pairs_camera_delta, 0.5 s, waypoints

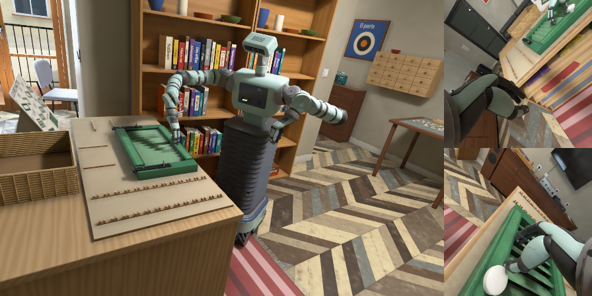R -232 -38 1294, -14 90 41, 33 43 -84, 46, tips 12 12 105, 20 72 106, 5 72 105. L 231 -31 1157, -13 91 40, 81 -13 57, 12, tips 12 -27 104, 20 -51 105, 6 -52 105. Base. Camera 600, 13 -90 -40

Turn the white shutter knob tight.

R: position x=-23 y=-15 z=+21 rotation rx=-0.2 ry=-0.1 rz=+0.1 grip=+5 thumb thumb_x=+0 thumb_y=-5 thumb_z=+0 index index_x=+0 index_y=+0 index_z=+0 middle middle_x=+0 middle_y=+0 middle_z=+0 | L: position x=+0 y=+0 z=+0 rotation rx=+0.0 ry=+0.0 rz=+0.1 grip=-1 thumb thumb_x=+0 thumb_y=+0 thumb_z=+0 index index_x=+0 index_y=+0 index_z=+0 middle middle_x=+0 middle_y=+0 middle_z=+0 | base forward=+0 left=+0 turn_left=+0.0
